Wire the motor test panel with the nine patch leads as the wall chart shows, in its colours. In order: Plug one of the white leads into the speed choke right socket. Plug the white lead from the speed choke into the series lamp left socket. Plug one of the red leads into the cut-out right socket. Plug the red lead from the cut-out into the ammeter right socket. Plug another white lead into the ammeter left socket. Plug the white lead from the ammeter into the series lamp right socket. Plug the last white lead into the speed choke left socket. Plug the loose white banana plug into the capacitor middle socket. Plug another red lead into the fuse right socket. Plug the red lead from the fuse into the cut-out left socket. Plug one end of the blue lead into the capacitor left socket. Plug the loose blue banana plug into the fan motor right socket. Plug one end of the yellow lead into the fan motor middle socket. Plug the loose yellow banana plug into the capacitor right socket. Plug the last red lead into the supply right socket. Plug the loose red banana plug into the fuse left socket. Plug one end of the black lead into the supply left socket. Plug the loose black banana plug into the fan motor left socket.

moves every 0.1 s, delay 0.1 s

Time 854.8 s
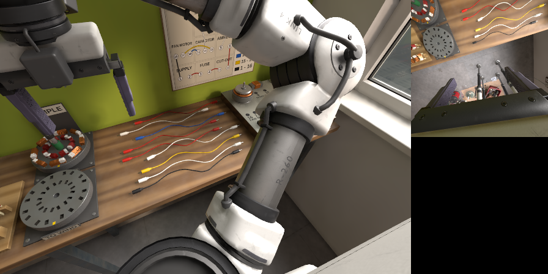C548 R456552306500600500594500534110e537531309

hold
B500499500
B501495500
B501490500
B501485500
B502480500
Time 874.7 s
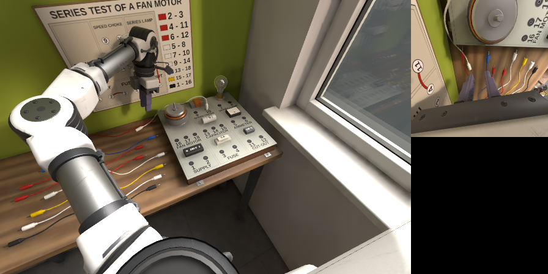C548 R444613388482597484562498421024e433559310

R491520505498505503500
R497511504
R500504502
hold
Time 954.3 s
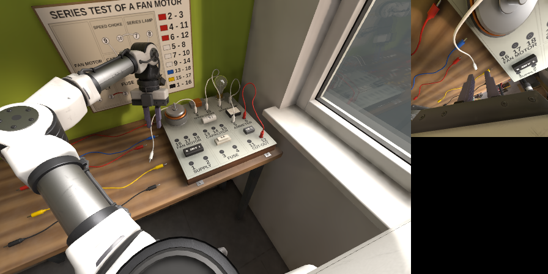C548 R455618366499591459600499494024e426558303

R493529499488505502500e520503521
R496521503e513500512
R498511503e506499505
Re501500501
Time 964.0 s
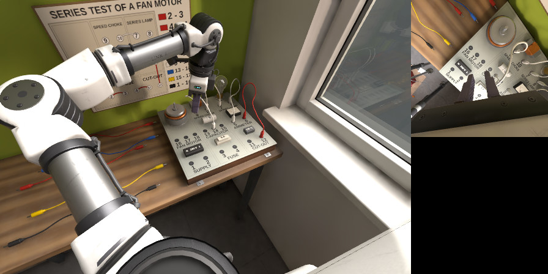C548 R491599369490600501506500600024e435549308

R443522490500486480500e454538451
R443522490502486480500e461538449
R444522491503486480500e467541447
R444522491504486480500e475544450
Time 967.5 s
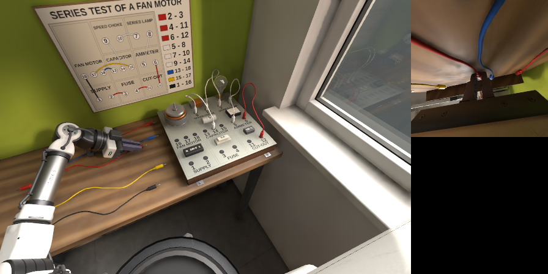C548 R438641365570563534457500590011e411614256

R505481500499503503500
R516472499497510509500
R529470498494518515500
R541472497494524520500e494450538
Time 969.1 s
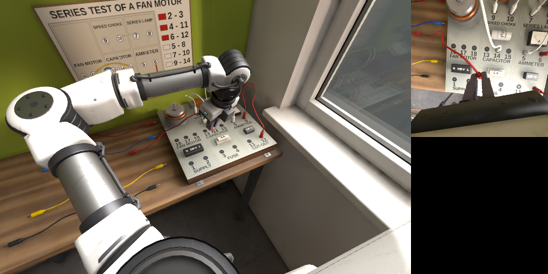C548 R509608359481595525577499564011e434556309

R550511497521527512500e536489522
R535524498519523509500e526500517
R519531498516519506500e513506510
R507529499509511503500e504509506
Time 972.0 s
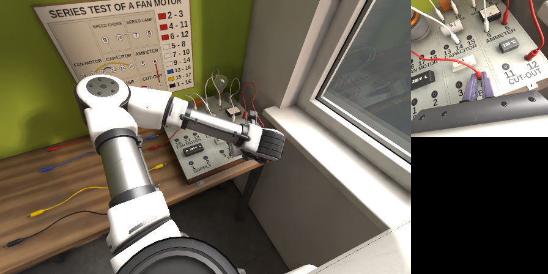C548 R529630356484577562597500525011e451557322

hold
R501497500501500500513
hold
hold
hold
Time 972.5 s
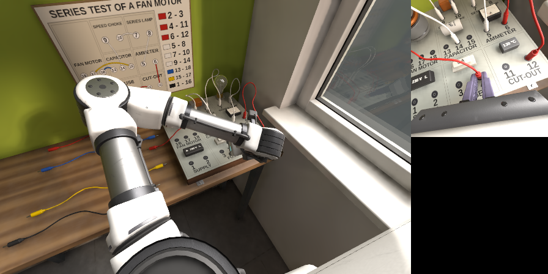C548 R529630357484577562597500525011e451557323

hold
hold
R500496496
R502488490
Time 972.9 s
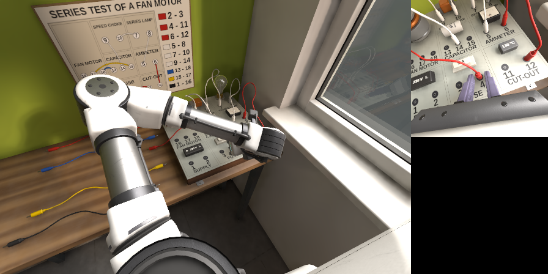C548 R529629357484576563597499525024e451557323

R502477485e499486496
R499465483e496479491
R490464486495506500500e474481478
R476473492486517499500
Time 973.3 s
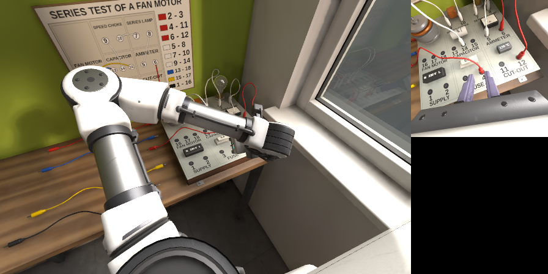C548 R529618350485577562597499524024e450552321

R466485498481524498500
R462493502479527499500
R462499505479528501500
R462503507480528503500
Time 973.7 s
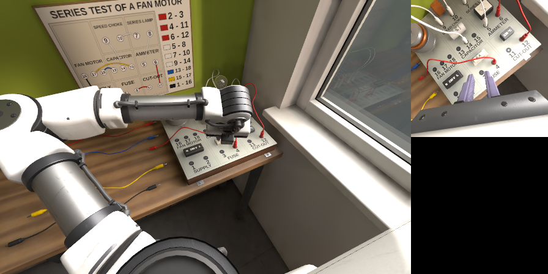C548 R515611350504591540599500489024e427554302

R461506507480528505500
R461507507480528508500
R462507508482528510500
R463506508483528512500e508497511
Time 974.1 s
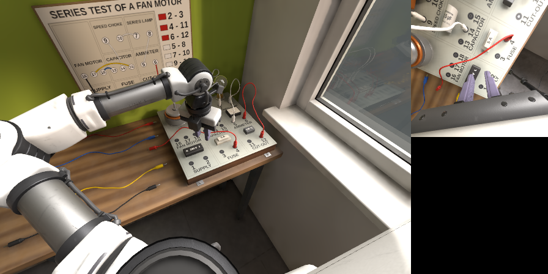C548 R498614353506599510587499450024e420561294

R462507507484528514500e511492513
R462507508485528515500e513492515
R462508508487528517500e513489513
R463509508489528518500e516476510
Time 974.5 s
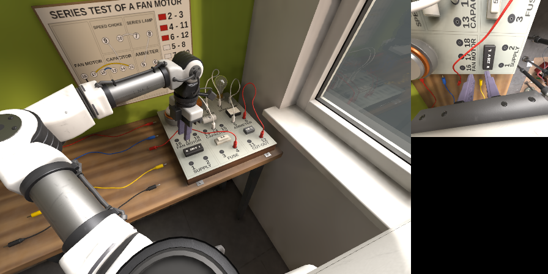C548 R482617357486598488559499419024e424559300

R465510507492526518500e514477507
R469511506494522516500e509487505
R477513505496516511500
R486515503
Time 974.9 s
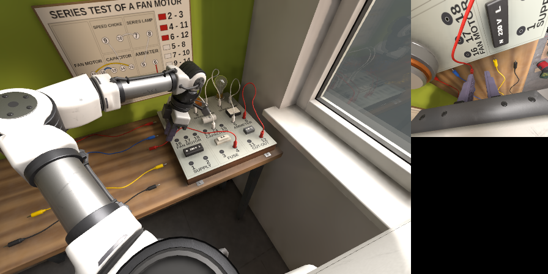C548 R468622360458590487528499404024e429552303

R494512501
R498506500
hold
R500500500
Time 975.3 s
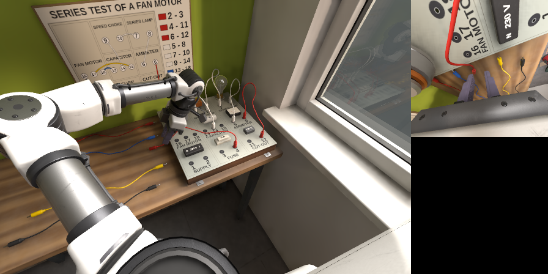C548 R465626360456589488524499403024e429554303

hold
R495501501500502501500
R487504502500505503500
R477508503500509505500
R470513505499512506500e494499492
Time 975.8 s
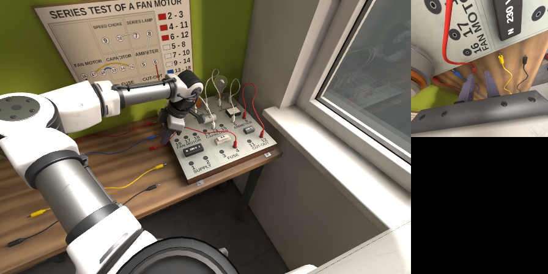C548 R462627361454588490521500402024e428554303

R472517504499511506500
R481518503500508505500
R491519501500505505500
R497520501500503506500
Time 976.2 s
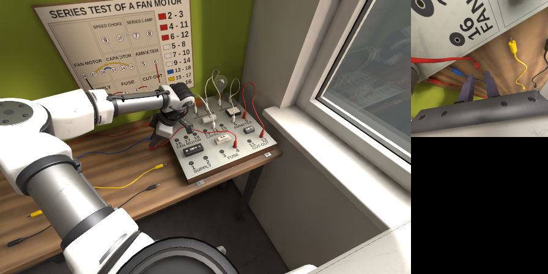C548 R451633362446584497506500400024e426555300

R500519500500501505500
R500515500
R500509500
hold
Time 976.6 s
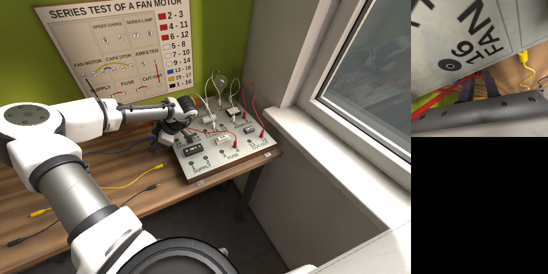C548 R451641363440580498504500400024e427559303

hold
R500502500499500500476
hold
hold
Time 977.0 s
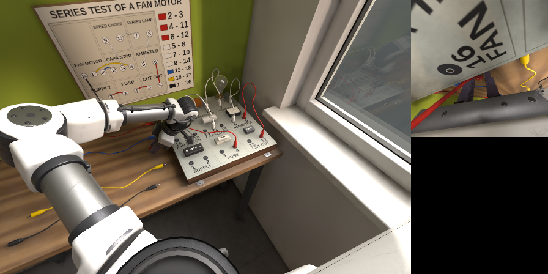C548 R451641363440580498504500400024e427559304

hold
hold
hold
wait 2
R506493499500499499500e502492500
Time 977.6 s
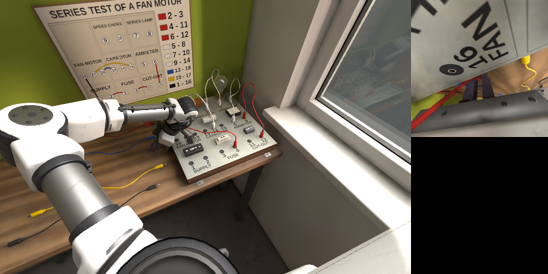C548 R451641363440580498504500400011e427559304

R513483499500497497500
R525474499501490492500
R536471499502481486500
R548471498504475482500e504499504
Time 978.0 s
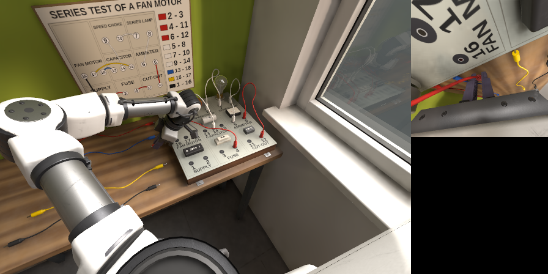C548 R456635363445583495510500401011e428557304

R556473497506472480500e503501504
R560476497509472480500e500505502
R560479497511472480500e499504500
R561481496513471482500e499501499
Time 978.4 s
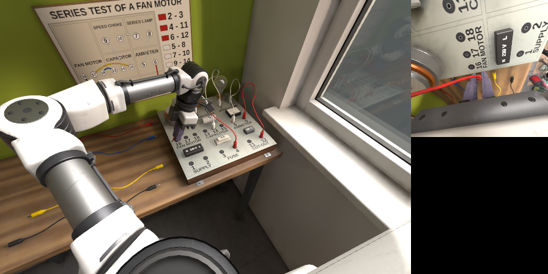C548 R479623361474596487548501412011e429557306

R562481496515471483500e499500499
R562481497517471485500e501496500
R562481497518471486500e507489503
R563482497519471488500e515482508
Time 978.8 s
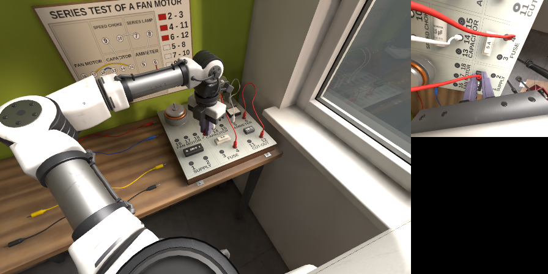C548 R505615359502600503580500440011e430557306

R563486499521472491500
R561497503521472494500e536490528
R556510508521472495500e547500536
R539524512519476497500e545505532
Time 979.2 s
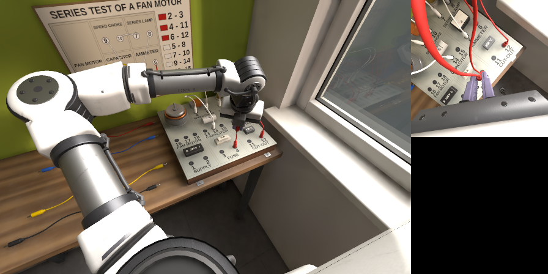C548 R532609359507594534598500479011e441550313

R520532514516481499500e535508524
R506529512509489499500e518511514
R500522509e507511507
R499512505
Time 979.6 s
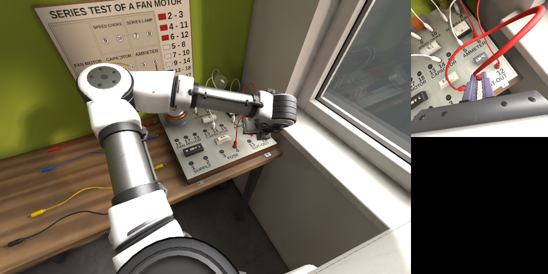C548 R543621363498584554600499507011e456553324

hold
hold
hold
R500504499
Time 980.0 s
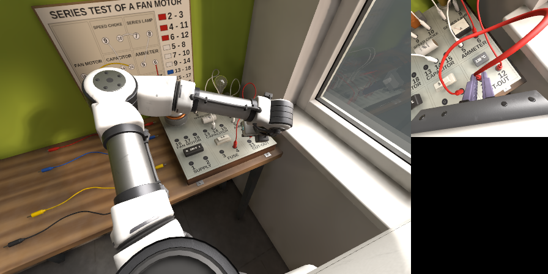C548 R543624365498584554600498507011e456555324

R501507499500500501500
R501507499
R500505500
R500506500
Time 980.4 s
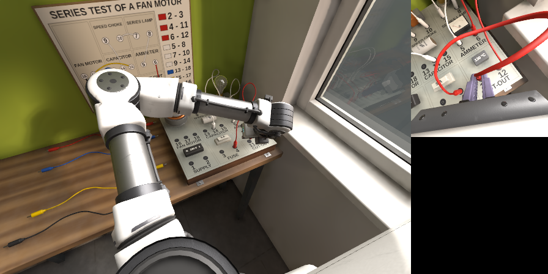C548 R543626364497584554600499507011e457556325

R500507500
R500505500
hold
hold
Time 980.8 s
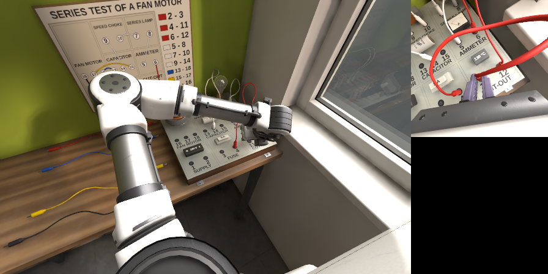C548 R543628364497584554600499507011e457557326

R500507500
R500512500
R500515500e502505502
R500516500
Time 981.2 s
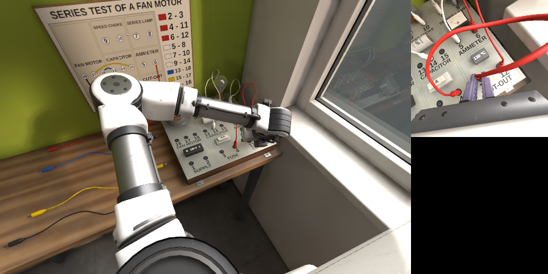C548 R543629365497584554600499507011e457558326

R500514500
R500512500
R500506500
R500500500
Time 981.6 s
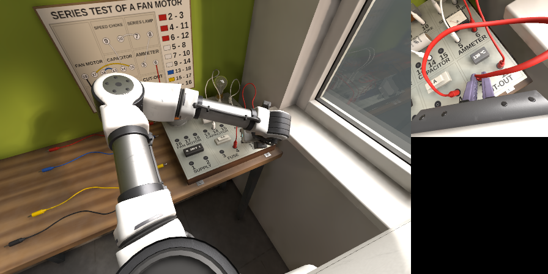C548 R543631365497583555600499507011e458558327

R500499500
hold
hold
hold
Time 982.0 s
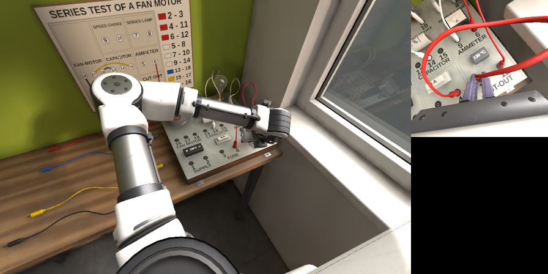C548 R543630364497584554600499507011e457558326

R501499500500500500513
hold
hold
hold
hold
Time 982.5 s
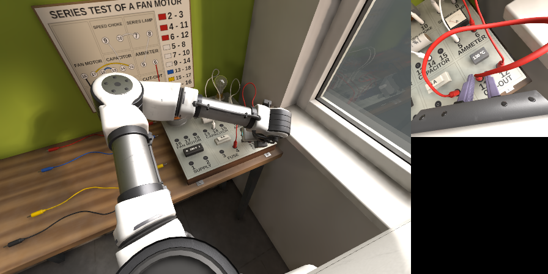C548 R543630364497584554600499507024e457558326

hold
R500495496
R500487491
R501474488e498482494
R501461488e498475491
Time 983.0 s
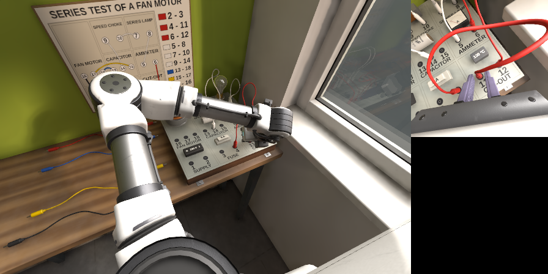C548 R543627363497584554600499507024e457557325

R501450489496494499500e500486495
R501444488490484498500e506494501
R497442488486478497500
R490442488485476496500
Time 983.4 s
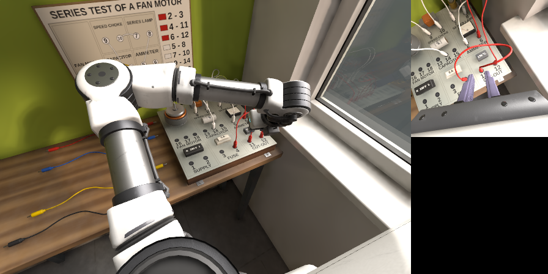C548 R544607358493588548598498517024e457550323

R475451491485475494500
R458469497485474493500e474488481
R446490504486475492500e461498477
R442506507487475491500e457513478
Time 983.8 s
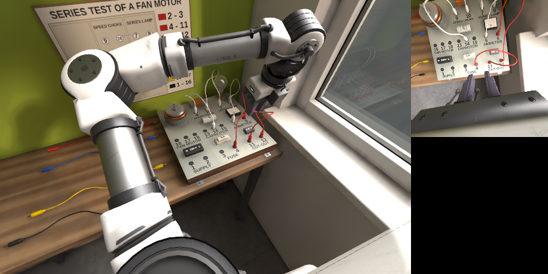C548 R533587354488597523586499551024e453544319

R443518509488475489500e456525478
R444523510489476489500e458528476
R445523510491477488500e461529474
R446522510492477487500e463531472
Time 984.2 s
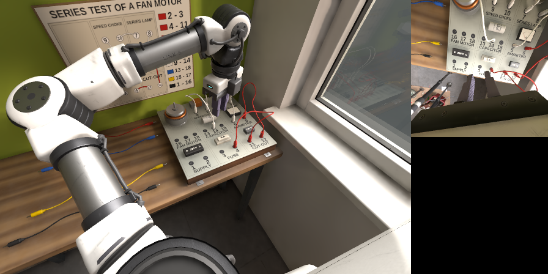C548 R509593358498600502561500579024e435553309

R446523510493476487500e466532470
R446523510494476486500e469530467
R446523510496477486500
R446522510497477486500
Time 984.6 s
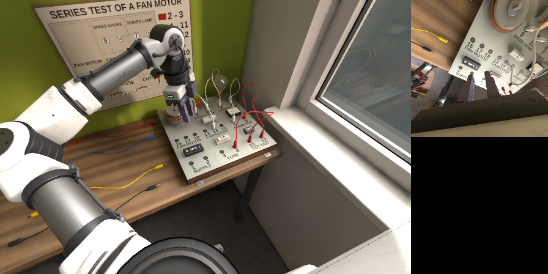C548 R483604363523597494526500597024e417570293

R447523509498477486500
R447523510500476485500
R446524510502476485500e486531465
R446525510503476485500e491537469
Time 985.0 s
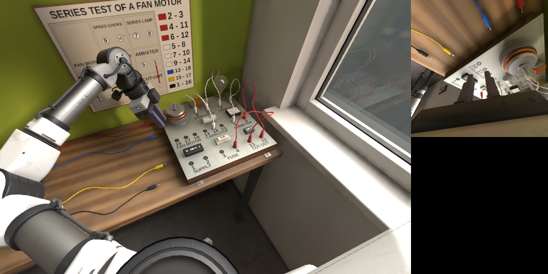C548 R462612367542591501495501600024e411581282

R451525509503478487500
R459525507503481489500
R471523505503487493500
R484520503
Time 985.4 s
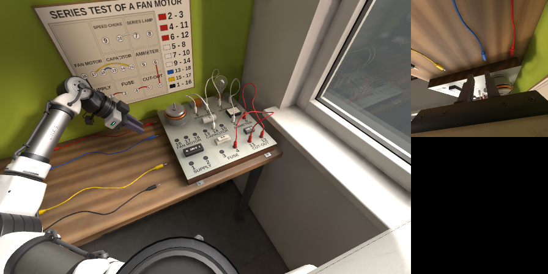C548 R441623371556580521464501593024e408596270

R493514502501499500500
hold
hold
hold
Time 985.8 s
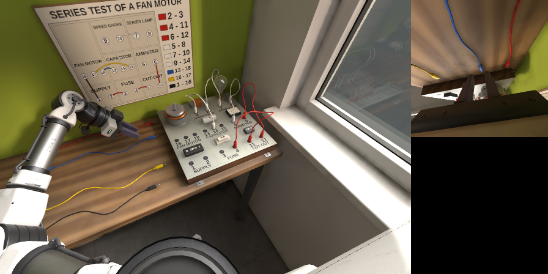C548 R437629372557578525459501591024e409600268

R500500500
R501501501
R507503504502500497500
R515506508503501494500
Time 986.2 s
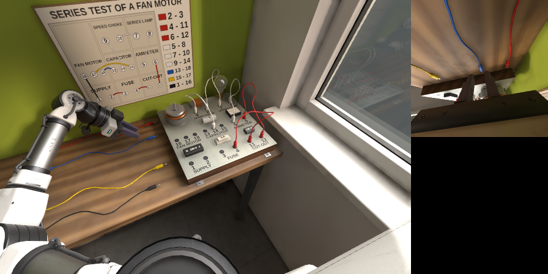C548 R437629373557578525459500591024e409600268

R521512512505501490500
R523517513506501488500e509525505
R517519510505501490500
R510518505503501494500
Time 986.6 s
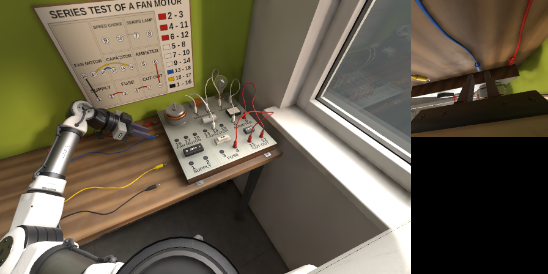C548 R446635377568567530460500592024e412608270

R504516502
R501512501
R500507500500500500500
hold
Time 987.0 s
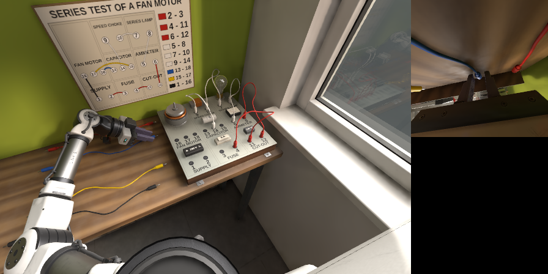C548 R448641378571564530461500592024e414614271

hold
R500503500500500500476
hold
hold
hold
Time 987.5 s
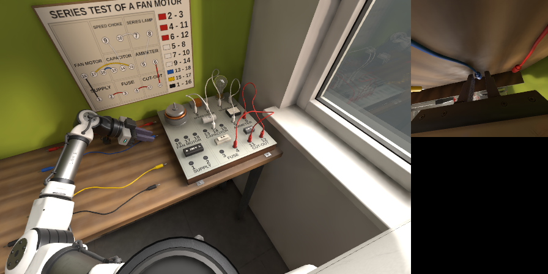C548 R447641378571563531461500592024e414614271

hold
hold
hold
hold
R501492501499501502500
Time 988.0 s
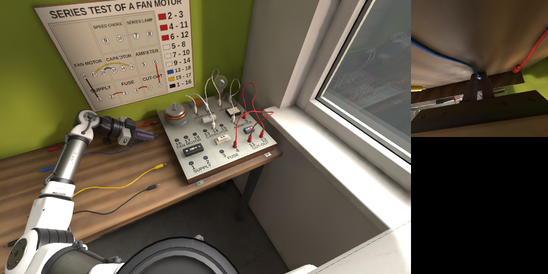C548 R448641378572563530461500592011e414614271

R503482500499504503500
R506477499498512507500
R509479498497521512500e499464532
R514480499497527516500e503457539
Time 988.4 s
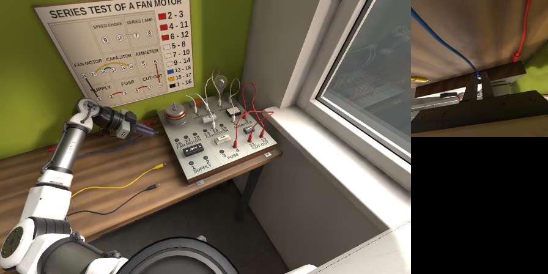C548 R449634378569569520473499596011e414609274

R516481498498530517500e508459540
R518482497500532518500e511462537
R519483497502532518500
R521483497504532518500
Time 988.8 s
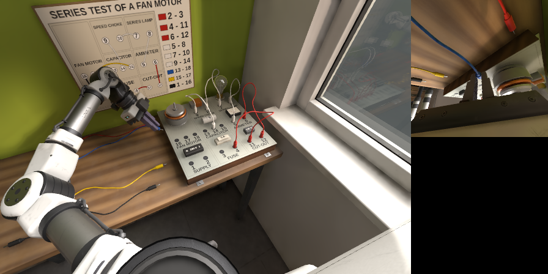C548 R457626377551585491518499598011e416592290

R521483497506531518500e512470522
R521485497509531517500
R521486497510532515500e506465507
R522486497511532513500e504468503
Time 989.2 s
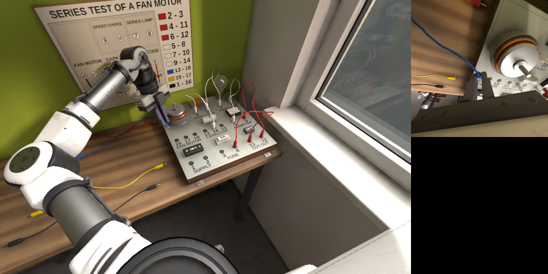C548 R466619375521597485561499579011e421579300

R522486497513531512500e502478500
R523488497515531510500e500487498
R523488497516531508500e497490494
R524489498516532506500e495494492
